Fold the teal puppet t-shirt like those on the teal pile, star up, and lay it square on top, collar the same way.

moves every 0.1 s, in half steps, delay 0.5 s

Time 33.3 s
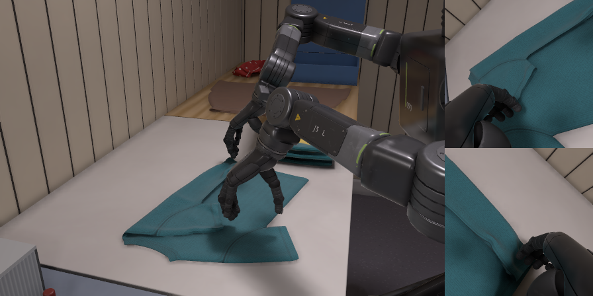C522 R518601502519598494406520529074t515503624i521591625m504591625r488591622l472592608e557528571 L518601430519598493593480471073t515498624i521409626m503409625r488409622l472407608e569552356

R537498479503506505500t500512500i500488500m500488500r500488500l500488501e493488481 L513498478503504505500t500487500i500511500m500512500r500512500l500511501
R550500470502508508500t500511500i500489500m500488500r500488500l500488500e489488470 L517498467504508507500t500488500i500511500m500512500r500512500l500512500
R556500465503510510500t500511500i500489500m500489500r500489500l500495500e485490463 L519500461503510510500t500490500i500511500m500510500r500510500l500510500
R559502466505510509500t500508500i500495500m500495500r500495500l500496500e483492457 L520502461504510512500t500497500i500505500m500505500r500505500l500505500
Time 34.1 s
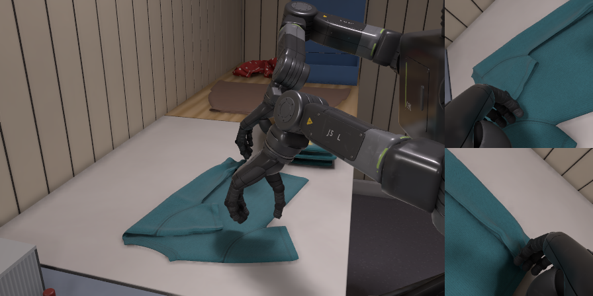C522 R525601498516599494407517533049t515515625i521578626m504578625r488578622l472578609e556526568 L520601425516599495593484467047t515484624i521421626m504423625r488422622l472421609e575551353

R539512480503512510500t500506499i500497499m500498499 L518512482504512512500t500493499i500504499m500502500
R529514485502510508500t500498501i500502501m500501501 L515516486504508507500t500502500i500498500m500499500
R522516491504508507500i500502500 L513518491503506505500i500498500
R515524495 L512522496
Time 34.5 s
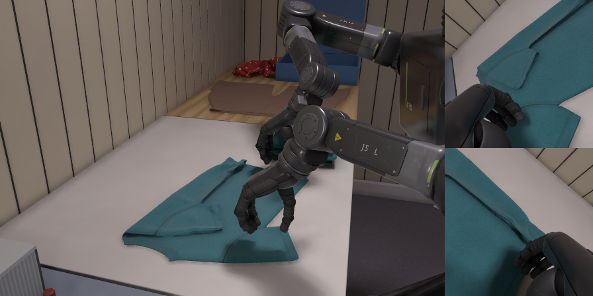C522 R536602490508600497409508541039t515519625i521573626m504573625r488574622l472575609e552524557 L523602417507600497591492458040t515482624i521427626m504427625r488427622l472425609e587550346

R512530496t500499500 L508522498
R506520499 L504514500
hold
hold
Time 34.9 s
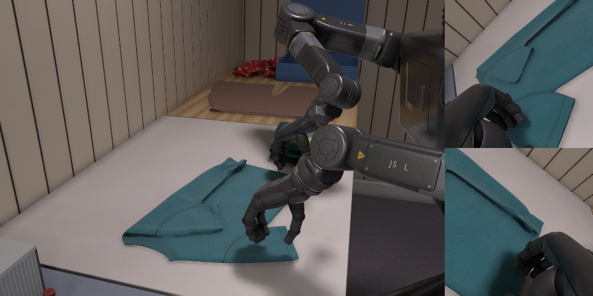C522 R542605486501600499412501548034t515523624i521571625m504572625r488573622l472575609e549526547 L526606413501600500588499452033t515477624i521430625m504428625r488427622l472425609e597548343

hold
R501502502 L503502501
R501506502 L502504499
R503508501 L502506499
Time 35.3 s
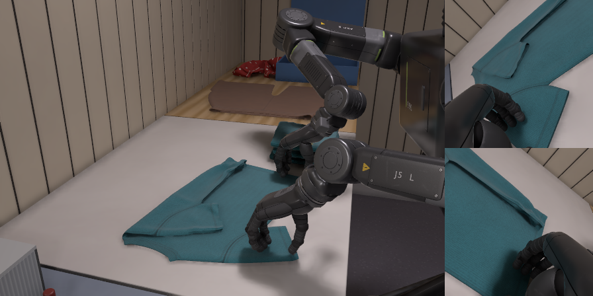C522 R544609485500600500413500549037t515521624i521573625m504573626r488573622l472575609e548529542 L527610413500600500587500451036t515479624i521428625m504427625r488427622l472425609e599549342

R502506499 L502506499
R502506499 L504506500
R503506501 L504506500
hold
hold
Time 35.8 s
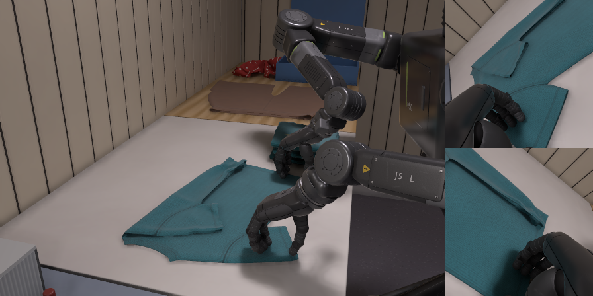C522 R544610486500600500413500549037t515521624i521573625m504573626r488573622l472575609e547530542 L527611412500600500587500451036t515479624i521428625m504427625r488427622l472425609e599549342

R499502503t500503500i500498500m500497500r500497500l500498500 L501500502t500499500i500502500m500502500r500503500l500503500
R497502504t500505500i500496500m500494500r500495500l500495500 L497500504t500496500i500504500m500505500r500506500l500505500
R496502505r500495500 L496500505i500504500l500505500
R496502505t500504500i500496500m500495500r500495500l500495500 L496500505i500504500m500504500r500506500l500505500
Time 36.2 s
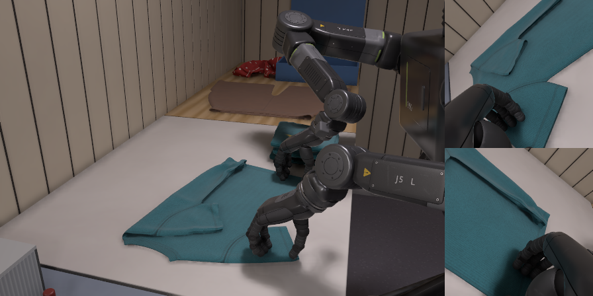C522 R544612485500600500413500549037t515521624i521573625m504573626r488573622l472575609e547531541 L527612412500600500587500451037t515479624i521428625m504427625r488427622l472425609e600549342

R496502506t500504500i500496500m500495500r500495500l500495500 L497500504t500497500i500504500m500504500r500506500l500505500
R496502506t500504500i500496500m500495500r500495500l500495500 L497500504i500504500m500504500r500506500l500505500
Rt500504500i500496500m500495500r500495500l500494500 L496500505t500497500i500504500m500504500r500506500l500505500
R497502504t500504500i500496500m500495500r500495500l500494500 L496500505t500497500i500504500m500504500r500506500l500505500
R496502505t500504500m500496500r500495500l501494500 L496500505t500497500i500504500m500504500r500506500l500505500
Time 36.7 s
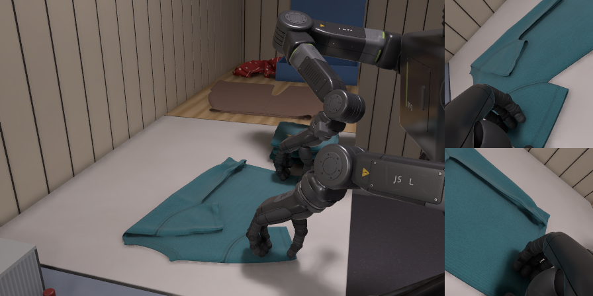C522 R544612486500600500413500549029t515525624i521569625m504568625r488569622l472571609e547531542 L527612412500600500587500451030t515476624i521431625m504431625r488432622l472429609e599549342

R496502506t500505500i500497500m500496500r500495500l501494500 L496500505t500497500i500504500m500504500r500506500l500505500
R496502506t500505500i500497501m500496501r500495500l500494500 L496502505t500496500i500504500m500504500r500506500l501505500
R496502506t500505500i500497501m500496501r500495500l500494500 L496500505i500504500m500504500r500506500l501505500
R496502505t500506500i500496500m500495500r500495500l500494500 L496500505t499496500i500504500m500504500r500506499l500505500
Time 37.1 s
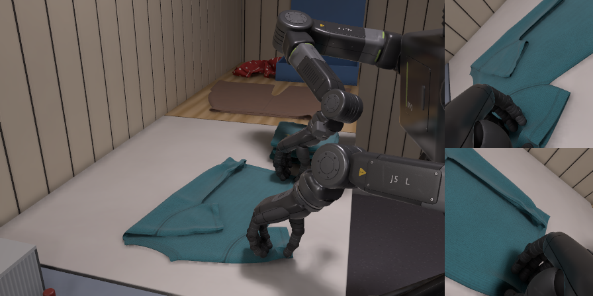C522 R543612486500600500413500549019t515529624i521564625m504562625r488563622l472565609e547531543 L526612413500600500587500451023t515473624i521435625m504436625r488439622l472435609e598549343

R496502505t499506500i500495500m500494500r500495500l500494500 L496500505t499496500i500504500m500504500r500505499l500505500
Rt499506500i500495500m500495500r500495500 Lt500496500i500504500m500504500l500505500
Rt500508499i500495500m500495500r500495500 Lt500495500i500504500m500504500r500501500l500505500
Rt500506499i500494499m500495499 Lt500495500i500505500m500505500
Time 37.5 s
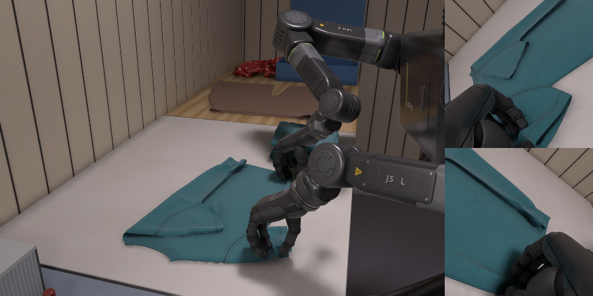C522 R542612487500600500413500549010t515533625i521560625m504557625r488557622l472557609e548530544 L525612414500600500587500451015t516470624i521440625m504441625r488446622l472442609e597550343

Rt500504499i500494499m500498499 Lt500495500i500505500m500505500
Rt500513496i500494498m501496498 Lt500495500i500505499m500505500
Rt503531487i499486494m501491496 Lt500494500i500505499m500505500
Rt505545475i498478489m501487493 Lt500495499i500503499m500501499
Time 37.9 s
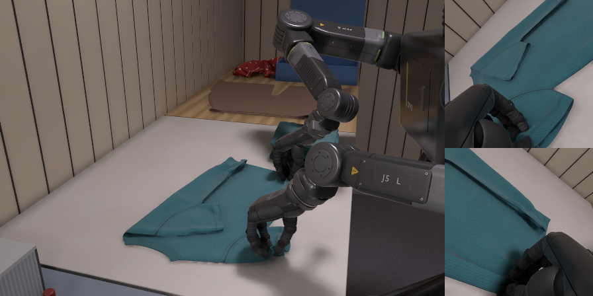C522 R541612487500600500413500549001t515537626i521554626m504551626r488551622l472550610e548530544 L524612414500600500587500451006t515466624i521445625m504445625r488453621l472448609e595550343

Rt506549470i496475487m502485492 Lt502479492i499512495m501506497
Rm501485491 Lt504463481i497521490m501511494
Ri497475486 Lt507453471i496527485m502514492
Ri497474486 Li496526486
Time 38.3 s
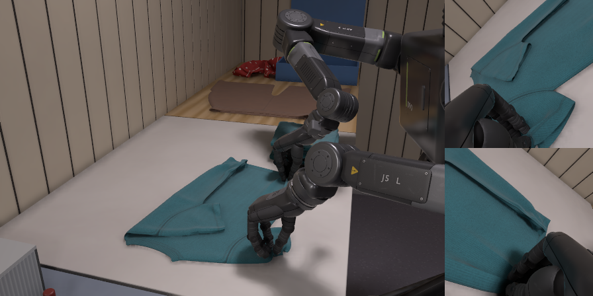C522 R540612487500600500413500549000t515537626i521552626m504550626r488547622l472549610e548530544 L524612414500600500587500451000t515463625i521449626m504450626r488453621l472451609e595550343

Lt507455472m503512493
Lm503513493
hold
hold
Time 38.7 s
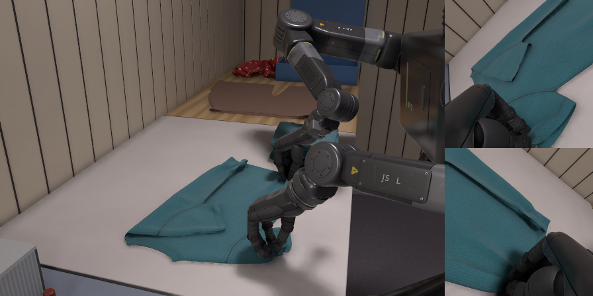C522 R541612487500600500413500549000t516539625i522552626m503550626r488547622l472549610e548530544 L524612414500600500587500451000t515462625i522451625m503452625r488453621l472451609e595550343

hold
hold
hold
hold
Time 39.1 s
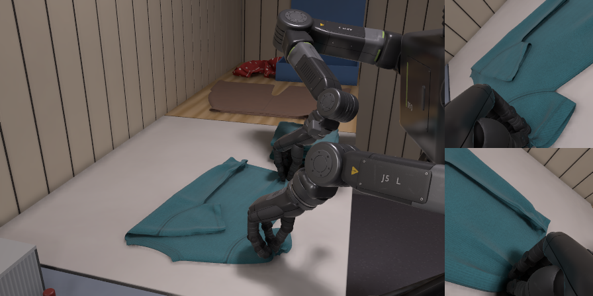C522 R541612487500600500413500549000t516540625i521553626m504549626r488547622l472549610e548530544 L524612414500600500587500451000t514458624i522450626m503451626r488453621l472451609e595550343

hold
hold
L501502502
hold
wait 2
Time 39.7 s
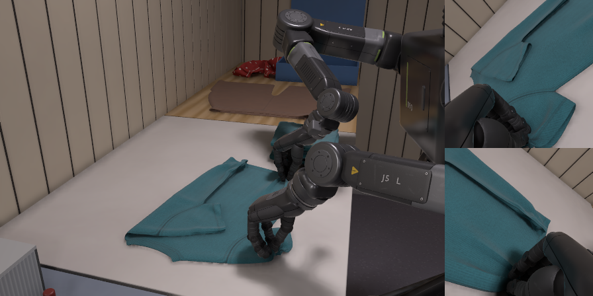C522 R541612487500600500413500549000t516540625i521553626m504549626r488547622l472549610e548530544 L524612414500600500587500451000t514458624i522449626m503451626r488453621l472451609e595550343

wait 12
R502500504 L502494504
R502496504 L502484504
R502494504 L499476503
R502492504 L497472504
R502490504 L496470505
R499488503t506546471 L495468507
R497488504 L491464509
R497488504 L488462508
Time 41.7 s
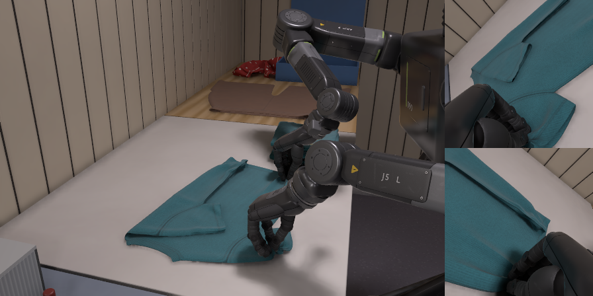C522 R541611487500600500413500549000t516540625i521553626m504549626r488547622l472549610e548530544 L524611414500600500587500451000t514457624i522450626m503451626r488453621l472451609e595550343

R497486504 L485462510
R497486504 L482464514
R496486505 L479466515
R496488505 L476468514
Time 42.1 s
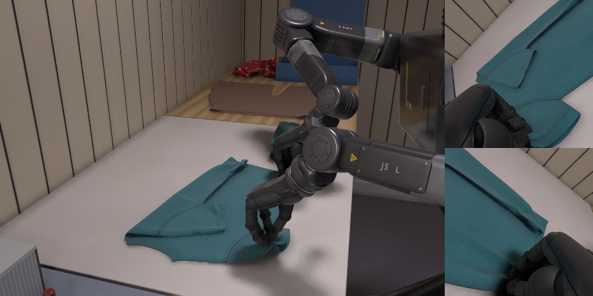C522 R540610488500600500413500549000t516541625i521553626m504549626r488547622l472549610e548529545 L523605415500600500587500451000t514457624i522450626m503451626r488453621l472451609e595549343

R494488505 L475470517e470492511
R495490507 L475472517
R495490507 L473474518
R494490505 L472478519
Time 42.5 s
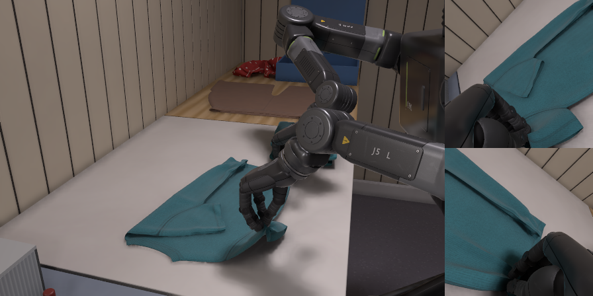C522 R539607488500600500413500549000t516541625i521554626m504549626r488547622l472549610e549527546 L520598417500600500587500451000t513456623i522449626m503451626r488453621l472451609e591549345

R492490506 L470480520
R492490506 L468482521
R492492506 L466486522
R492494506 L466488522499500503500
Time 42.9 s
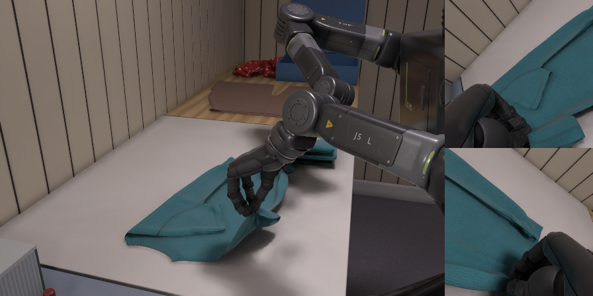C522 R538605489500600500413500549000t516541625i521554626m504549626r488547622l472549610e549526548 L514592420500600500587500451000t513456623i522449626m503451626r488453621l472451609e585548347

R492494506 L466492522
R493496508 L468496521
R492496506 L468500521
R492498506 L467502519
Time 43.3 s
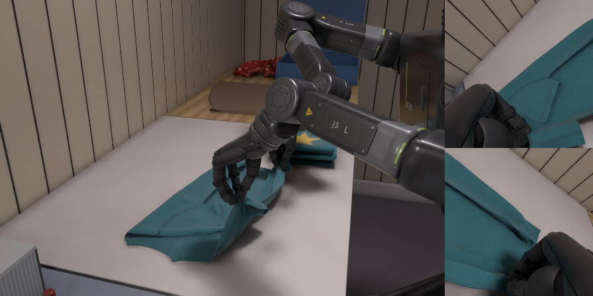C522 R536604490500600500413500549000t516541625i521554626m504549626r488547622l472549610e550525550 L508589423500600500587500451000t513456623i522449626m503451626r488453621l472451609e578548350

R494498505 L470506520
R495500507 L470508520
R495500507 L472512519
R495502507 L473514518
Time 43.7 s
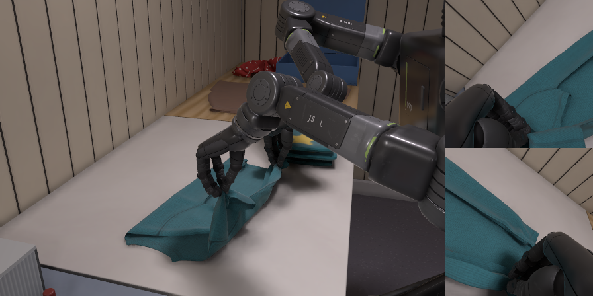C522 R534603491500600500413500549000t516541625i521554626m504549626r488547622l472549610e550524551 L500587427500600500587500451000t513456623i522449626m503451626r488453621l472451609e571549355

R494504505 L475518517
R496504505 L476518514
R496504505 L478522514
R496504505 L481524512
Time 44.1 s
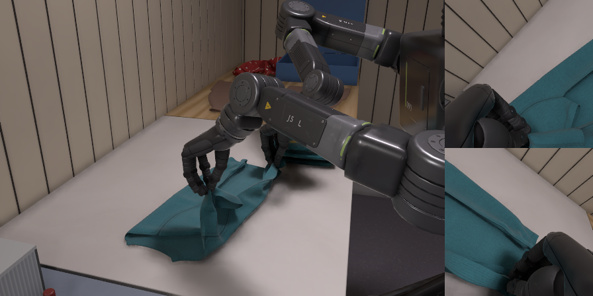C522 R532603492500600500413500548000t516541625i521554626m504549626r488547622l472549610e551524552 L494589431500600500587500451000t513456623i522449626m503451626r488453621l472451609e565550359

R497506504 L484528513t508459474
R497506504 L488528511e490506512
R499506503 L490528507
R499506503 L492524506
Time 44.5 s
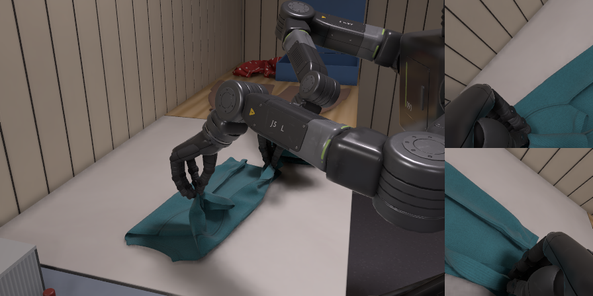C522 R531604493500600500413500549000t516541625i521554626m504549626r488547622l472549610e551525553 L488593434500600500587500451000t513456623i522449626m503451626r488453621l472451609e561552363

R502508504 L496526505
R502506504 L498522505
R501504502 L499520503
R503504501 L501516502
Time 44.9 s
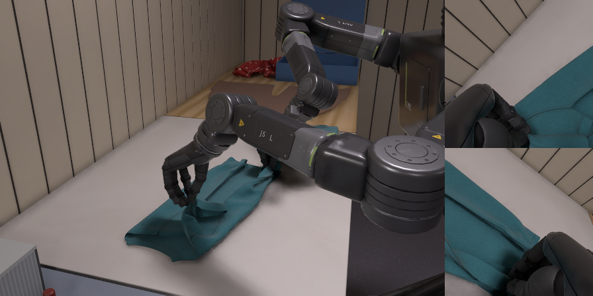C522 R530605493500600500413500549000t516541625i521554626m504549626r488547622l472549610e550526553 L484599437500600499587500451000t513456623i522449626m503451626r488453621l472451609e558554366

R503502501 L501508502
hold
L503498501
L503498501
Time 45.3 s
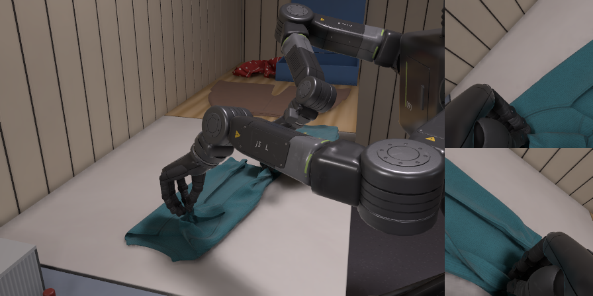C522 R529607494500600500413500549000t516541625i521554626m504549626r488547622l472549610e550527553 L482604437499600500587500451000t513456623i522449626m503450626r488453621l472451609e557556368

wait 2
L499498503
L494496505
L491496509
L489496510500500500500
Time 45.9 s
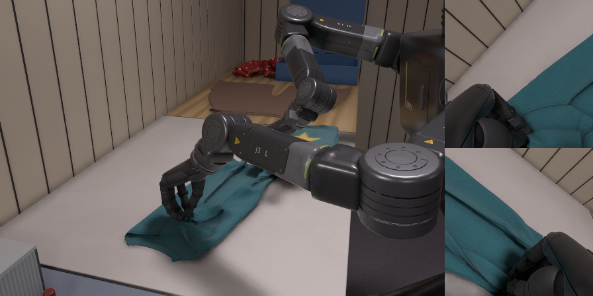C522 R530608493500600500413500549000t516541625i521554626m504549626r488547622l472549610e550527553 L482607437499600500587500451000t513456623i522449626m503450626r488453621l472451609e557557368

L492498506
L496496505
hold
hold
L503498501
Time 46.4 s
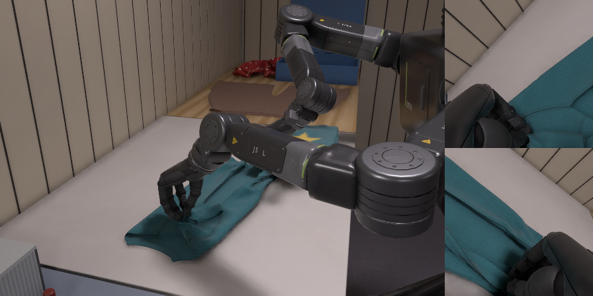C522 R530608493500600500413500549000t516541625i521554626m504549626r488547622l472549610e550527553 L481607438499600500587500451000t513456623i522449626m503450626r488453621l472451609e556557369

hold
hold
Rt505541476i498477488m501490494r499502500l500502500 Lt507464478i496523488m502512493r500497501l500497500
Rt501517491i499496497m500505498r500508500l498510501 Lt504488493i498504497m501496498r500491501l498488502
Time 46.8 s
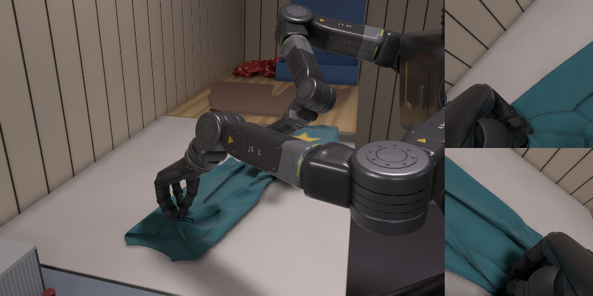C522 R530608494500600500413500549000t516541625i521554626m504549626r488547622l472549610e550527553 L480607439500600500587500451000t513456623i522449626m503450626r488453621l472451609e555557370

Rt499486499i500516500m500520501r499525501l498522501 Lt502518501i500481501m500480499r499474501l498476501
Rt499473500i500519500m501527501r499530502l500524500 Lt502530502i500475499m501477500r500474500l501474500
Rt499468501i500522498m502520500r501520499 Lt503533502i499473499m502481499
Rt500482501i500512499m502513500r501509498l501510499 Lt500518501i499487499m501487500r501491499l502491499
Rt500495500m501505500l501506499 Lt500504500i499497500m501494500l501496499
hold
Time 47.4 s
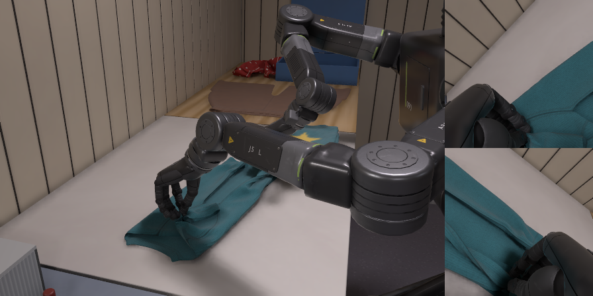C522 R530608493500600500413500549000t516543623i521557626m502552624r487552622l471555610e550527553 L480607439500600500587500451000t513455622i522447626m502447626r487447622l471444611e555557370

Ri500499500
hold
hold
hold
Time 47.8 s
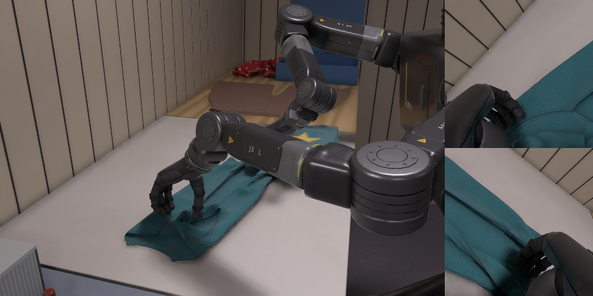C522 R530608494500600500413500549048t515514624i521578625m504577625r488577622l471577610e550527553 L480607439499600500587500451050t515486625i521421625m504423625r488423622l472421610e555557370

R503498501501500502500 L503496501501500502500
R503496501502500504500 L505496502502500504500
R504496500504500507500 L507494501504500507500
R506494499505500509500 L509494500505500509500
R505496497505500511500 L509494500505500511500
R505494497506500512500 L512494501506500512500
R505496497506500512500 L512494501506500512500
